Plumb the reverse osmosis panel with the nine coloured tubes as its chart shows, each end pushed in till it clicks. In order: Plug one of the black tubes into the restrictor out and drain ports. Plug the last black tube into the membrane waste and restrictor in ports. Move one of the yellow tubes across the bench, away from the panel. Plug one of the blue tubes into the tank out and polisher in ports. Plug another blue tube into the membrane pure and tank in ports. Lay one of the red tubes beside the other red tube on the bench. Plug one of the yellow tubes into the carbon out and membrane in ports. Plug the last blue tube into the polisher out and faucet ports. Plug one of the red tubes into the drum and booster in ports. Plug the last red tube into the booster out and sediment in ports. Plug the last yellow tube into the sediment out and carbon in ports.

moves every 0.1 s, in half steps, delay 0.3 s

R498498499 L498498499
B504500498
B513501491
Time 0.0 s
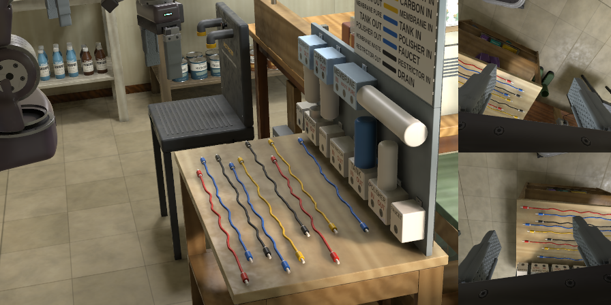C523 R463597595501600500454500589094e405506577 L388598711499600499453500588094e355505662

B526503482
B539504474
B550504468
B557505463
R506502501 B562505459
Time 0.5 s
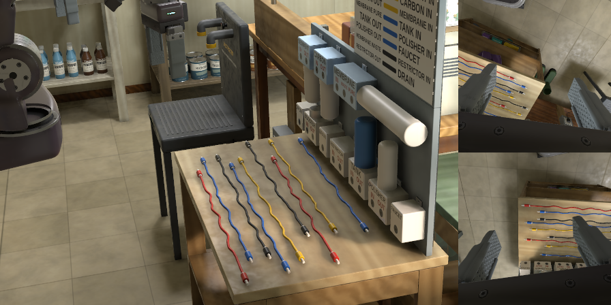C523 R467597594501600501457500590094e409506579 L396598713500600500456500590094e361505665

B563505458
B561504459
B555504463
B548504468
B538504475
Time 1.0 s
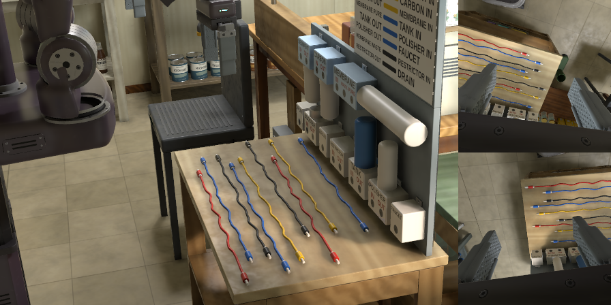C523 R492597596501600500470500595094e430506587 L439598724499600499469500595094e394505680

B525503484
B511501493
hold
hold
hold
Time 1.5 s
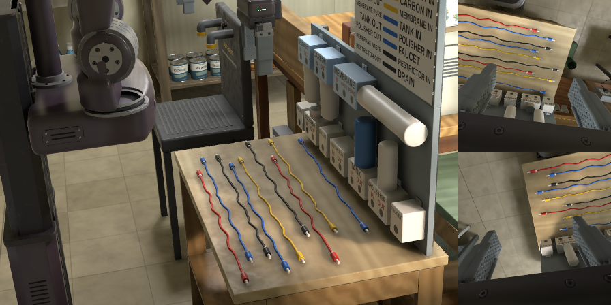C523 R509598595500600500479500598094e446506592 L467598727499600499478500597094e420505688

hold
hold
hold
hold
hold
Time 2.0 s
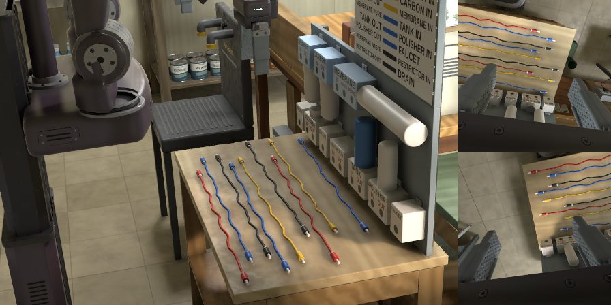C523 R507597594501600500479500598094e447506592 L465598726499600500478500597094e421505688

hold
R498506500e500506500 L498506500e500506500
R500518500e500520500 L500520500e500520500
R500534500e500536500 L500534500e500536500
R500546500e502544500 L500544500e502544500
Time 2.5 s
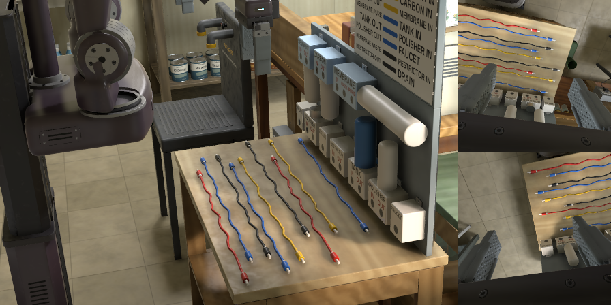C523 R507598594501600500479500598094e447506592 L466599726499600500478500597094e421505688

R498556500e506546499 L498554500e505546503
R498550500e504544501 L498550498e504544503
R498542500e500542500 L498542498e500542500
R500538498e498542500 L500538500e498542500
R498542498e500544500 L498542500e500544500
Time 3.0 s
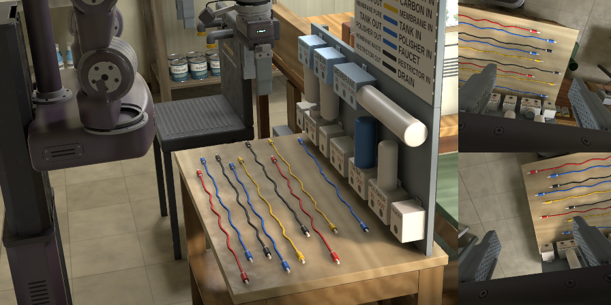C523 R507609594500600500479500598094e448515592 L466610726499600499478500597094e421514688

R498542500e500544500 L498544500e500544500
R498542500e500544500 L498542500e500544500
R500542500e500544500 L500540500e500544500
R500540500e498544500 L500538500e498544500
R498530500e494542501 L498530500e495544495
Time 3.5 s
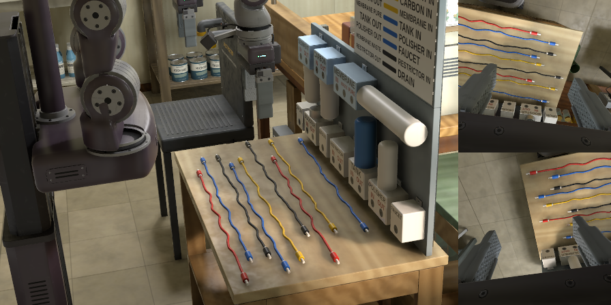C523 R507620594501600500479500598094e448526592 L466621726499600499478500597094e421525689

R498516500e494528501 L498516500e495528495
hold
hold
hold
hold
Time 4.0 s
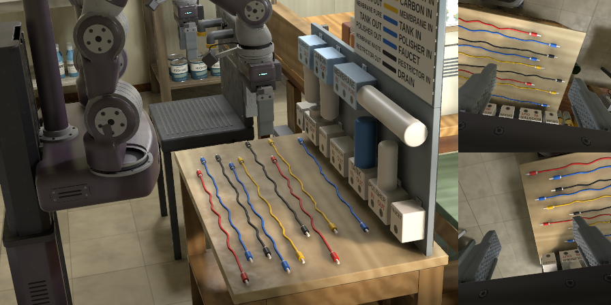C523 R507628594501600500479500598094e447537592 L466628726499600500478500597094e421535688

R500502500500502500460 L500504500500498500460
R504514511499510494460 L502522509503490495460
R508526522499518487460 L508542518507480487460
R512536533497526483468 L511558525510472484468
R513540537498530481500 L512564529512468482500
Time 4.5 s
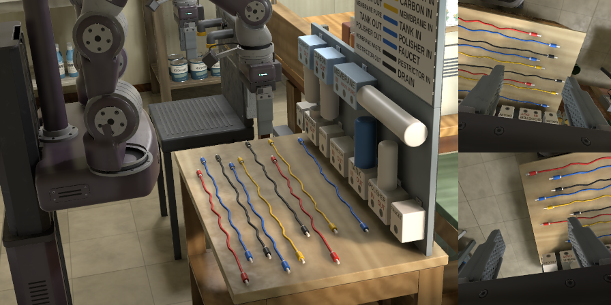C523 R508629595502600500481501598054e447537592 L466630727500600500475500597054e421535689

R515544538498532479500 L514568531514466480500
R515544536498532479500 L514566531515466479500e528518530
R515544536498532479500 L513566533512466480500
R515542538498532479500 L513562533512466480500
R513540537498530481500 L513554533511468484500
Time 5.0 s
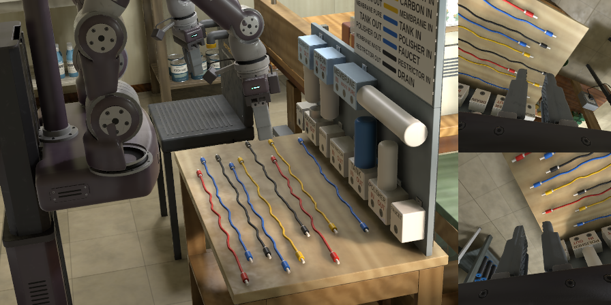C523 R511638603516599495505504600022e449537594 L469645733513599511452497587022e427537694

R510538533499526485500 L514546531511470486500
R512538533501526486500 L515542534509472486500
R511544535499528485500 L518542541511468488500
R510550539499532485500 L524542550511460488500
R511556543499534485500 L534536562508456491500
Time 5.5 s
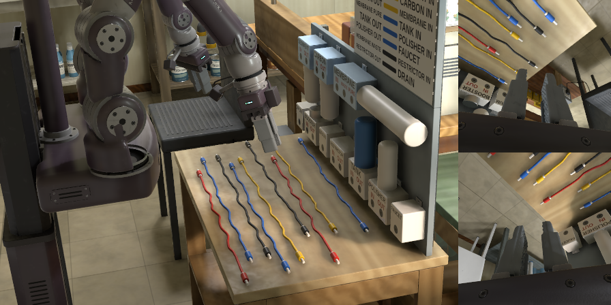C523 R515650614529595486534503594022e458543602 L474661743522594524428499569022e436546704

R516562550498536489500 L541528566505458495500e544546534
R519568555499536494500 L547534557502460498500
R519574555501536496500 L549550547502460500500
R520580549500536498500 L546562534502458500500
R526582542500536498500 L542570523502458498500
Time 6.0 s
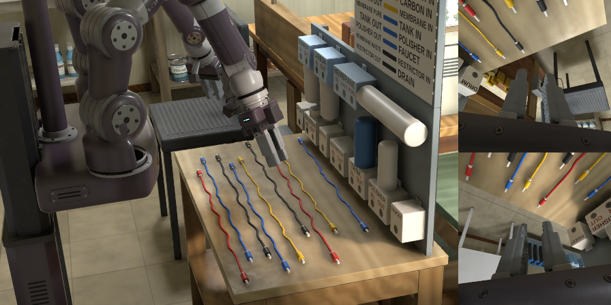C523 R519666626531592475562501579022e470555617 L483671758516592536408500539022e442563707

R533584539502538498500 L544578515502460498500
R537586536502538498500 L544584513502460498500
R542588533502536498500 L545586511502460498500
R537584528502534498500 L544576515500462498500
R518570520502528498500 L543552521500468498500
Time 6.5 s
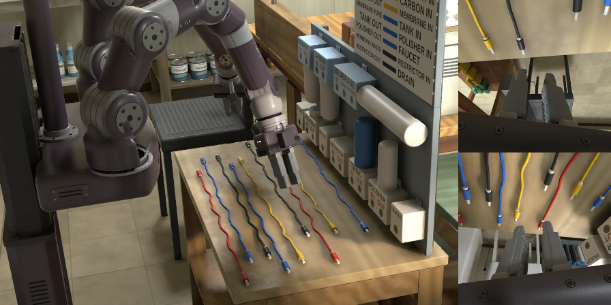C523 R526685637522591466583501556022e482572630 L493689764502592540400499507022e454581713

R500552510500520498500 L534530521502476498500
R495524503500510498500 L518510512503488496500
R496506499
L500494498500500498500
L498498498
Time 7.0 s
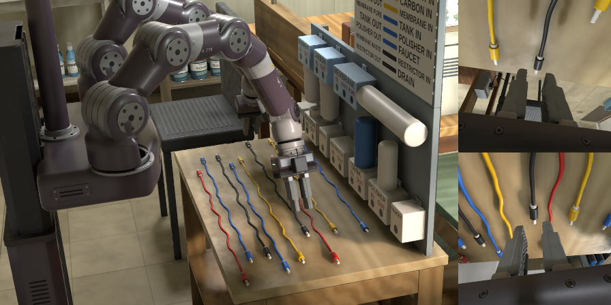C523 R531704643513591461594501534022e491595638 L504704769490592539402499478022e468602718

hold
hold
hold
R499496496 L498494498
hold
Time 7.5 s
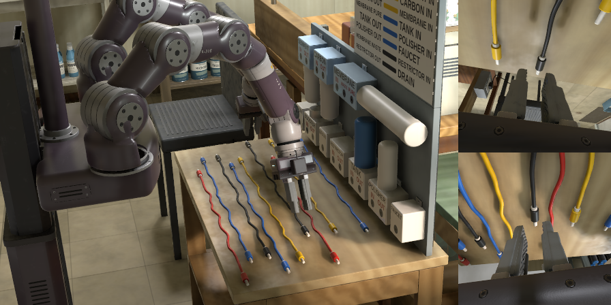C523 R531704642514591461594500534022e491595638 L504704769491592539402500478022e468602718

L498494498
hold
hold
R502520492502512500500 L488524508
R503540486502520500500 L481548514502498500500
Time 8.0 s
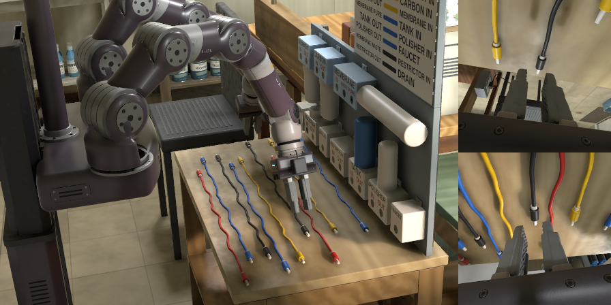C523 R531703642514591461594500534022e491595638 L504703769491592539402500478022e468601718

R502550488500518500500 L483556513
R501546494500510500500 L493546505
R499534496 L496530499
R499520496 L496516497
hold
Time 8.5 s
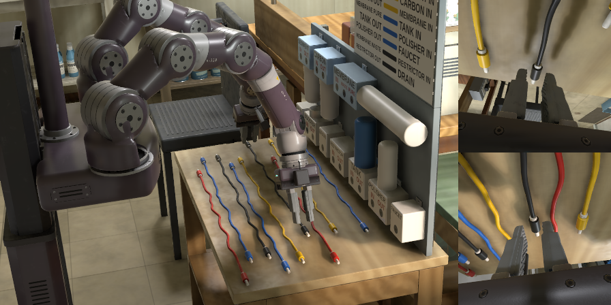C523 R532711641509591460597500523022e494602638 L501713772490591539403499477022e468608720

hold
hold
R498500498500500500478 L498500498500500500478
hold
hold
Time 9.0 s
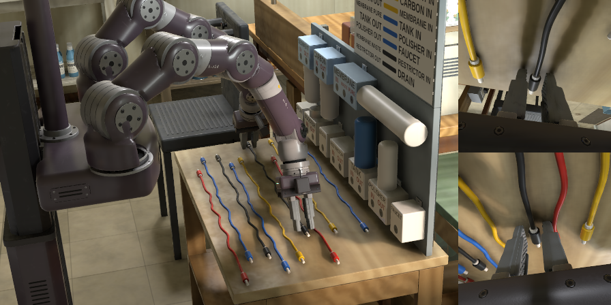C523 R532715640509592461598500522022e495606638 L501716772491591540403500478022e468612721

hold
hold
hold
R500464498 L501462494500502498500
R500428498500496500500 L504426491500504498500
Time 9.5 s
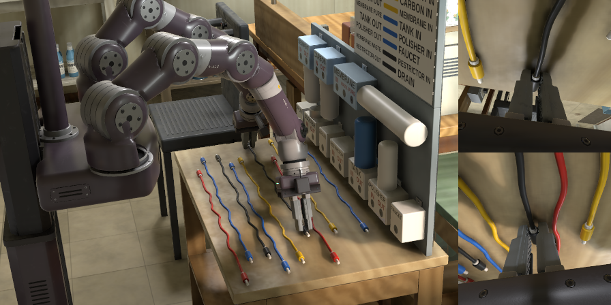C523 R532715640509591461598500522012e495606638 L501716771490591540403500477012e468612721

R504400503500490500500 L507396487500510500500
R505394503500484500500 L509390486500516502500
R511388508500480500500 L515386489500520502500
R512392513500478500500 L517390485498522500500
R515400526500472498500 L530398476499528496500
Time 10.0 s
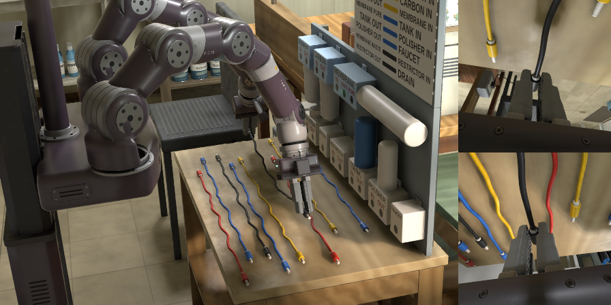C523 R533701641511592461596500527012e493596637 L502701770494591540401501483012e466601718

R516414540503468495500 L541410461499534494500
R514436550504464493500 L549432451500536492500
R511456555506464493500 L552452445498536489500
R506476558506464493500 L550470447498536491500
R504488560505464495500 L547478449497538493500
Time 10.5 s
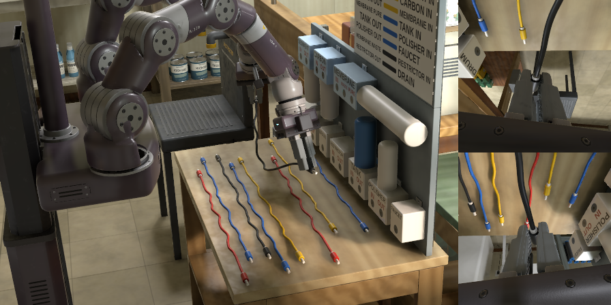C523 R537675649524592468585496553012e484575634 L511675762509591540401505511012e460578710

R498498557505462495500 L544484448497540493500
R497504554505462497500 L539488449497540493500
R495510552505462497500 L535494450497538495500
R497512553506462499500 L534500454498538498500
R502516549506462499500 L532506456498540498500
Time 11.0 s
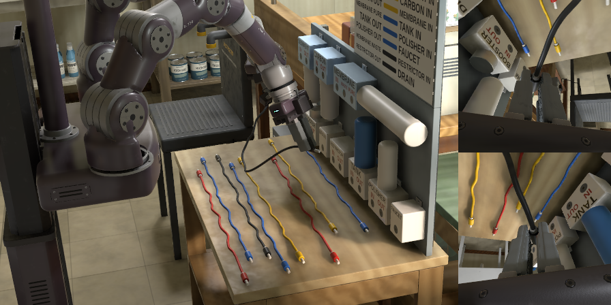C523 R538672665537591481563490577012e480574638 L523670750527591532410511543012e460573706

R507518546504462499500 L529512457496540497500
R510520541504462499500 L527518461496538497500
R512522539504462499500 L526522465498538498500
R515524538504462499500 L523526468498538498500
R517526536504462499500 L521530468498540498500
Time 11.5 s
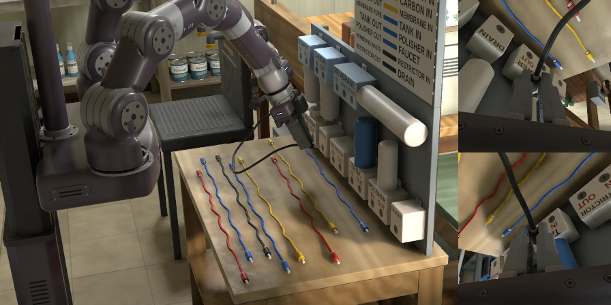C523 R539676677541591496536488592012e480577640 L531672740536591520428514568012e462572705

R519526535504462499500 L521534470498540498500
R520528533504462501500 L521536470496538497500
R522534533504462501500 L521542468496538497500
R520544531504464501500 L519552469498536498500
R517560524504472499500 L516566473498528498500
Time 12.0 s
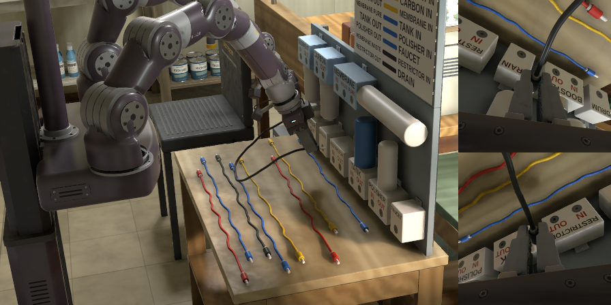C523 R544684688540591514499485599012e485585643 L538682731542591504458516590012e467582707

R515570515504484499500 L515576479498518498500
R519560508 L519564488
R523542505502498500500 L522544494
R516522501 L515520497
L507506497
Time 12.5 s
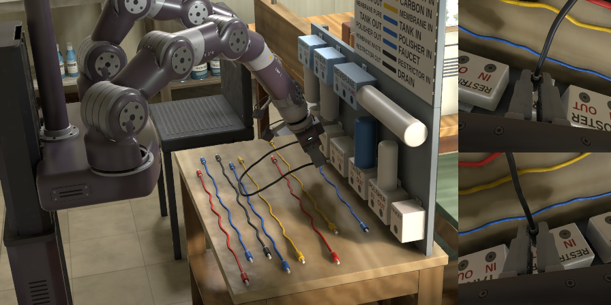C523 R548698694536590524479483596012e490596645 L542697726542590493478518596012e470595708

hold
hold
hold
hold
hold
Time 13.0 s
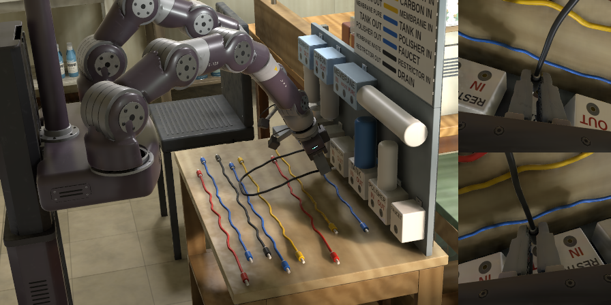C523 R551702695536590524478483596012e493603645 L545702726543590493478518596012e473602709

hold
hold
R501496496 L492502507
R505494497 L489508514500502500500
R506494499 L494508511
R506496499 L501502504
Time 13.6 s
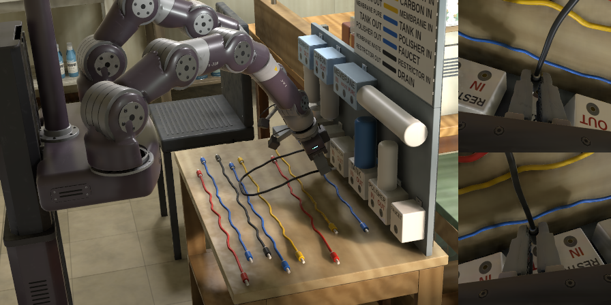C523 R551702695536590524479483596012e493603645 L545702726543590493478518596012e473602709

R510498500500502498500 L508498500
R512498500 L510496500
R516498503 L514496501
R518498504 L518496502
R526498503 L526496503
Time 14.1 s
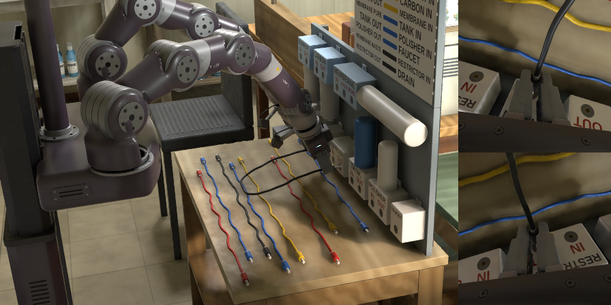C523 R554702695536590524479483596012e493604645 L545703728543590493479518596012e474603710

R534498505 L534496505
R534496505 L534496505
R535496507503500496500 L535496507
R527498506 L529496506
R525498505 L525496505
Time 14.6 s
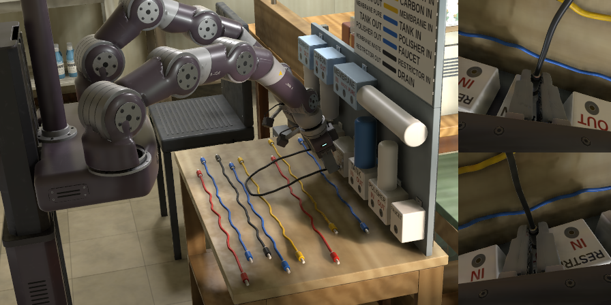C523 R557702696535591523479483596012e495611645 L549703729541591492479518596012e477606711

R514498503 L514496503
R502498498 L502496498
R500496498 L500496498
L500496498
hold
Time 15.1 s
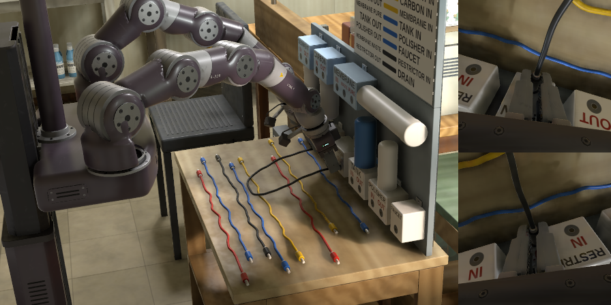C523 R558702696535591524479483596012e496611644 L549703729542591492479518596012e478607712

hold
R500496498 L498496498
R496496497 L496496497
hold
hold
hold
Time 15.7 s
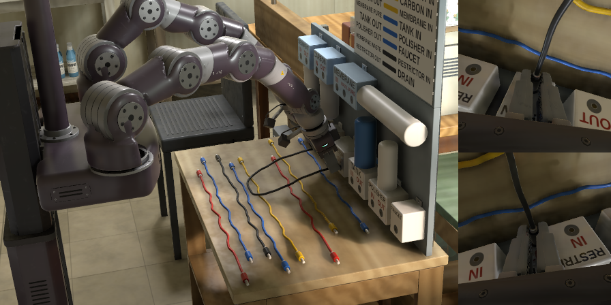C523 R558702696535590524479483596012e495608645 L549703729543590493479518596012e476605711

hold
R495496497500500500510 L496496497500500500510
hold
hold
L496496497
hold
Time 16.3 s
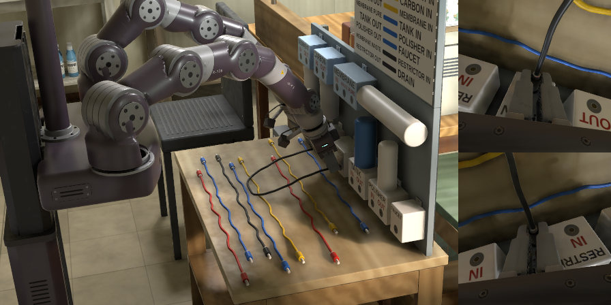C523 R557702696536590524479483596012e495608645 L549704729543590493479518596022e476605711

R498496498
R492486490500504500500 L491482502502498500500
R482462478500510500500 L478452508502494500500
R474456466498520500500 L470430518502486500500
R476472458496530499500 L469430530504474501500
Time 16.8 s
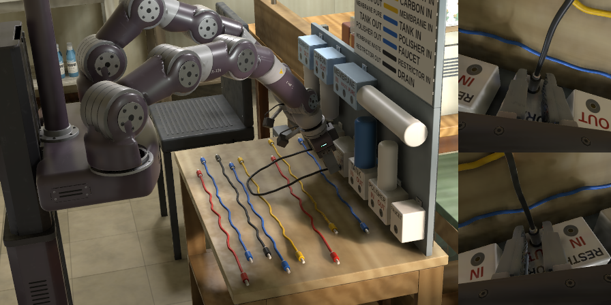C523 R557701696536590524479483596022e495607645 L548703729543590493479518596022e476605711

R480494457496538499500 L475438540504466503500
R484504458498540502500 L481444543503464505500
R486506458498540502500 L479448543505464505500
R484504458496540499500e493494505 L473452539505462503500e498472500
R481502455496540499500 L468460536505462503500
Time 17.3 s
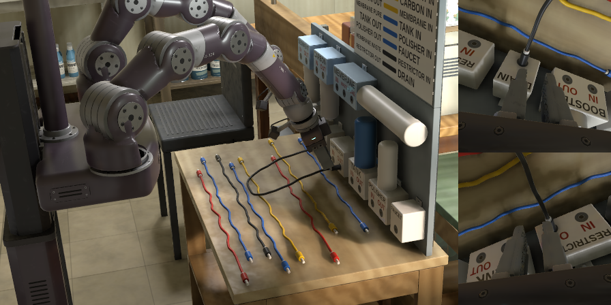C523 R552696687541590514502484599022e490596644 L542687737543590504460515590022e471587711

R475502452496538501500 L461472533505462503500
R474502448496538501500 L454486527504462503500
R471502443496540501500 L446500524503462505500
R468502438496540501500 L439512518503462505500
R462500435496540501500 L432524512503462505500e485506495
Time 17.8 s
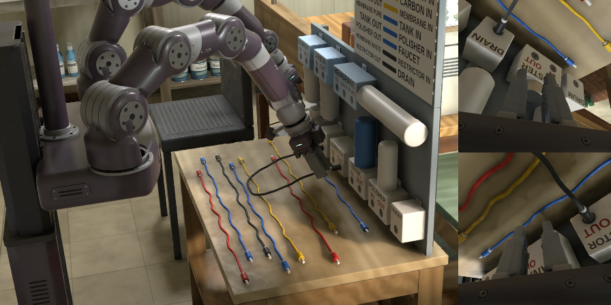C523 R547697676542591497537487592022e488594644 L535678746536591520433510573022e466579710

R456500427495538503500 L425534507503462505500e485512493
R453500423495538503500 L420544504503462505500
R447504420495540505500 L414550501503462505500
R441504418495540505500 L413550498503462505500
R436508413495540505500 L411552496501462504500
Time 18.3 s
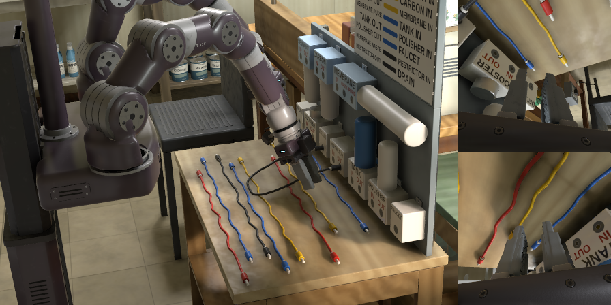C523 R539698661537591481564490576022e486591642 L520683750525592531414507550022e463579709

R435512411497538505500 L412550492501462504500e479528494
R431514410497538505500 L409546487501464504500e487516495
R427516409496540507500 L406540480501464504500e487510495
R430516414496536507500 L416534482502466502500e490510500
R440516426497530505500 L436528495502470502500e498512508
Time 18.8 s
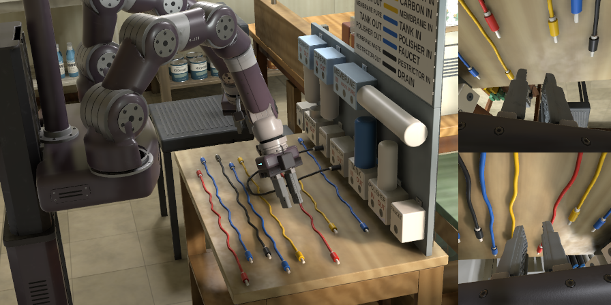C523 R523700638523591467588495547022e484586635 L496697750508592539401503515022e454589706

R457510450497522504500 L459520502500480502500e504510511
R478504477 L483508503
hold
hold
hold
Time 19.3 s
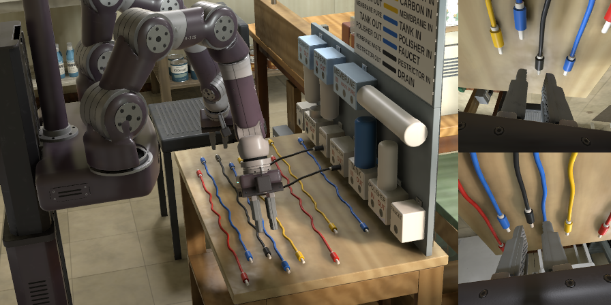C523 R509704621510591461597499523022e485585630 L479705748497591540400500491022e453591707

R500522492502502500500 L497516505502488500500
R499546484 L496534509502478502500e531528519
R499552485 L496544509500482502500
R499542494500500500500 L499542504500490500500
R496526497 L498530502
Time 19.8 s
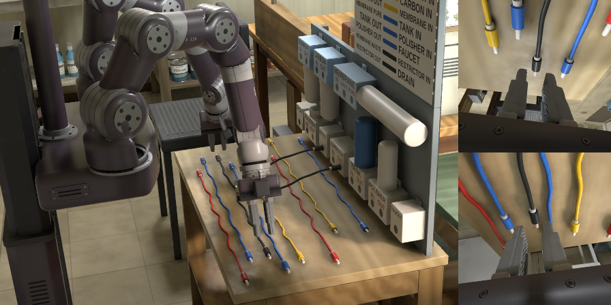C523 R508707619508592461598500521022e486587630 L479708749494591540401500485022e454592707

R496514497 L496518497
R498506498
hold
hold
R498502500500500500478 L500502500500500500478
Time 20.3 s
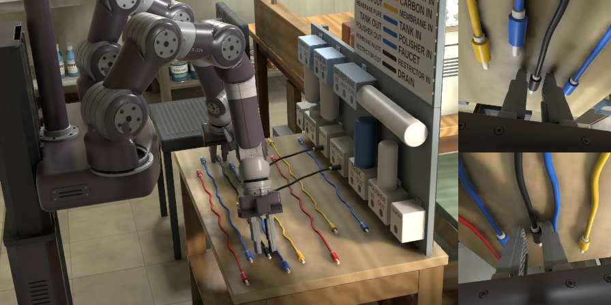C523 R508715618508591460598500521022e488596630 L478716750491591540402499478022e459600710

hold
R498502498 L500502500
hold
hold
hold
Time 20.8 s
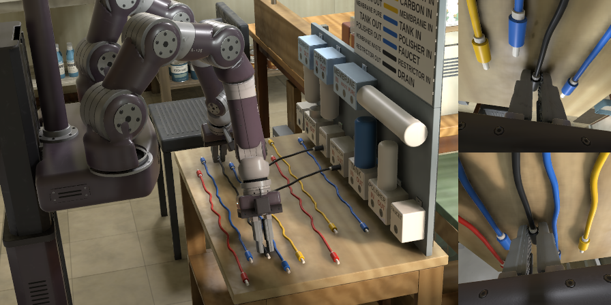C523 R508715618509591460598500521012e488596631 L479716750491591540402499478012e459600710

R500462498500498502500 L501462494
R502422498502494502500 L504422489500504500500
R504396501502488500500 L507392487500512500500
R506390501500482500500 L509384486500518500500
R511386508498478500500 L511384484500522500500
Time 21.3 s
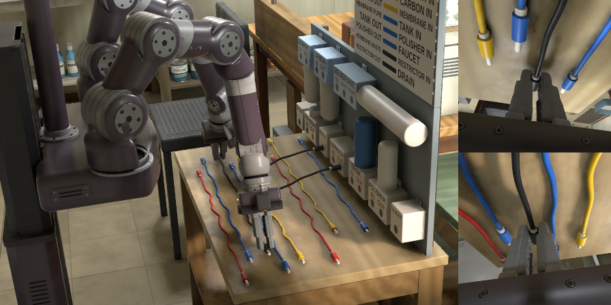C523 R509711619509592461598500522012e488594630 L479711749491591540402500479012e458598710

R513388517498476502500 L513390476500524500500
R517398536500470500500 L513408456498530498500
R520410553502464498500 L510428435499536496500
R520426563503460496500 L507450420498538491500
R520438572503460496500 L506464411496538491500
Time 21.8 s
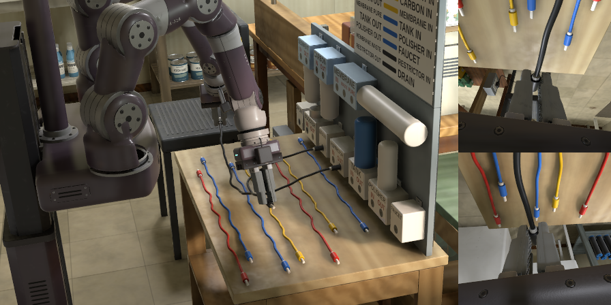C523 R511683622516592464592500540012e478570624 L483683745500591541400501497012e450574703

R521446574503460496500e481472512 L513474409496540491500
R526454573503460496500 L520480412496540491500
R530462572505460497500 L533484419495540493500
R533470568507460497500 L544490427495540495500
R534476564507460497500 L558496438497542495500
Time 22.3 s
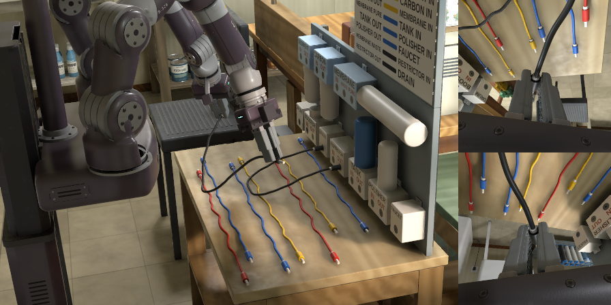C523 R517665639530592474572496569012e469559624 L485672724521591537405509531012e439562692

R536482563505460497500 L568502449497542495500
R538482561505460497500e505506507 L576510461496542497500e552510505
R541482560507460497500 L579518472496542497500e559518510
R541480558508460500500 L581528482496542497500
R538480555506460499500 L580532488498542498500
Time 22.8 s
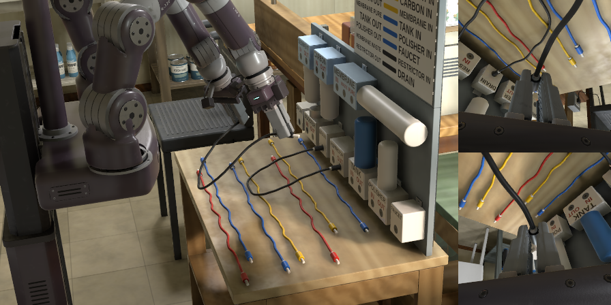C523 R526659657539592490543492590012e469557627 L500671708535590525423513562012e442560688

R536478552506462499500 L581534492499542496500
R533480548506464499500 L582534497499540496500
R531480545506466499500 L580536500498540498500
R531480545506468499500 L578538500498538498500
R533480546504468499500 L574544499498534498500
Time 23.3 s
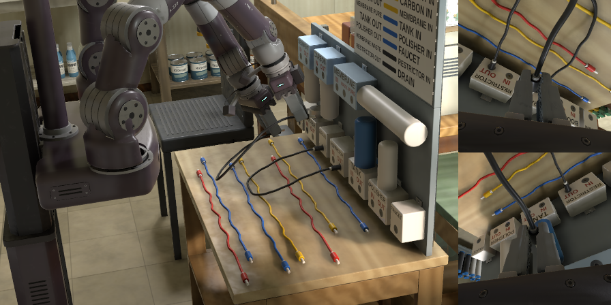C523 R536654672540591508509487599012e473558628 L521680705542590508450515585012e458568692

R535480546504468499500 L568552498499526496500
R529484537504478499500 L558564498499516496500
R524488521502490500500 L545568499500508498500
R530492512 L537550499
R538496512 L533526501
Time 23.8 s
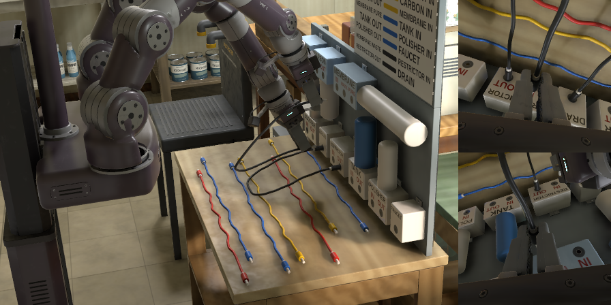C523 R546649685536591523480483596012e480563631 L541696705543590494477517596012e477586699

R527498508 L520508500
R510498502
hold
hold
hold
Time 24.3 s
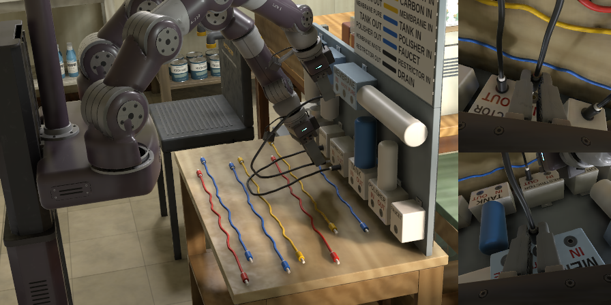C523 R553648688535591524479483596012e484567633 L548703706543590494478517596012e484594700

hold
hold
hold
hold
hold
